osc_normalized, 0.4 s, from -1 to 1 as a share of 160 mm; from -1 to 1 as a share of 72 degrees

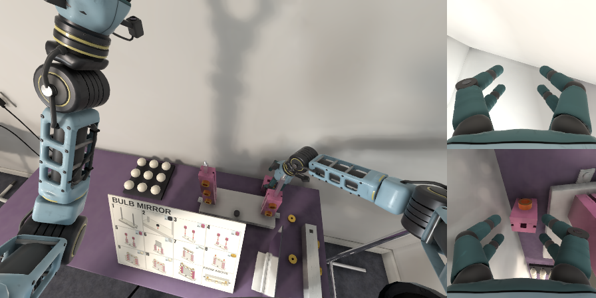R 513 -225 838, 22 21 -95, -92 38 -13, 63, tips 18 -40 131, 19 39 131, -19 39 131, -19 -39 131. L 465 100 1554, 37 -47 80, 54 81 22, 56, tips 18 36 131, 19 -36 131, -19 -37 131, -19 36 131. Base. Head -2 52. Camera 129 -4 1544, 61 -2 -79, -4 -100 0

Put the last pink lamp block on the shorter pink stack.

[0.018, 0.046, -0.156, 0.006, 0.000, -0.007, -0.12, 0.000, 0.000, 0.000, 0.000, 0.000, 0.000, 0.000, 0.000, 0.000, 0.000, 0.000, 0.000, 0.001, 0.002, 0.000, 0.000, 0.000, 0.000, 0.00, 0.000, 0.000, 0.000, 0.000, 0.000, 0.000, 0.000, 0.000, 0.000, 0.000, 0.000, 0.000, 0.000, 0.000, 0.000, 0.000, 0.000]
